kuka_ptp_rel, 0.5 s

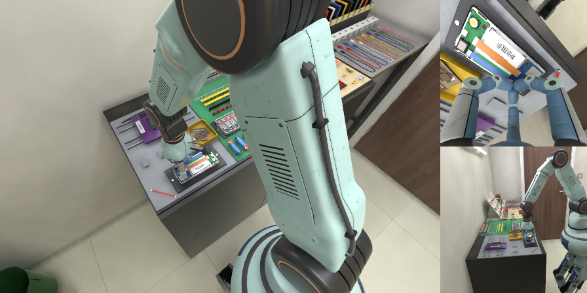R joints -10 21 123 -2 31 -88, 387 70 39, -1 0 -100, -17 98 0, 3, tips 0 -10 132, 8 4 132, -8 4 132. Torso joints 304. Camera 29 169 643, 47 -33 -82, -57 -82 0

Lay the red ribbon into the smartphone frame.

PTP_REL {A1 -12.55, A2 3.62, A3 -3.95, A4 -2.08, A5 0.65, A6 14.27}
GRIP(18.4)
SET_thumb({thumb_x 0.0, thumb_y -2.5, thumb_z 0.5})
SET_index({index_x 2.2, index_y 2.0, index_z 0.5})
SET_middle({middle_x -1.1, middle_y 1.1, middle_z 0.5})
